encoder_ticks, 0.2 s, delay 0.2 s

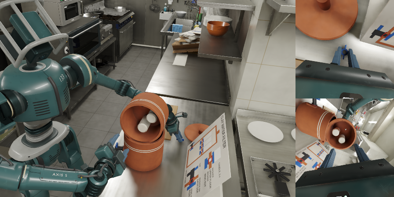R joints 97 34 -116 82 16 59 123, 475 0 307, -25 96 -10, -58 -7 81, 60. L joints 24 52 -27 78 -139 60 32, 538 490 19, 45 18 -87, 35 -94 -1, 21. Torso joints 487. Base. Camera 887 -552 919, -42 75 -51, 86 51 4
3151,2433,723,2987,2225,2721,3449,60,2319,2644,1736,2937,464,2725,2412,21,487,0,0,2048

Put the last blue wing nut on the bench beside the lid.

3151,2433,723,2987,2225,2721,3449,60,2319,2644,1736,2937,464,2725,2412,38,487,0,0,2048
